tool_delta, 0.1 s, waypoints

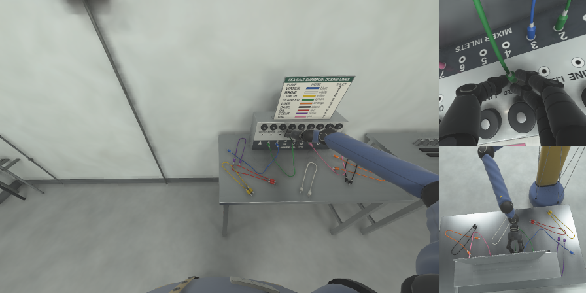R 542 710 884, 2 61 79, -94 -26 23, 5, tips 0 -19 176, 15 13 178, -15 5 175. Base. Camera 1748, 0 68 73, 100 1 0

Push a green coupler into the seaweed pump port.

R501501502499500500495t500501500i500499500m500501500 B501499500
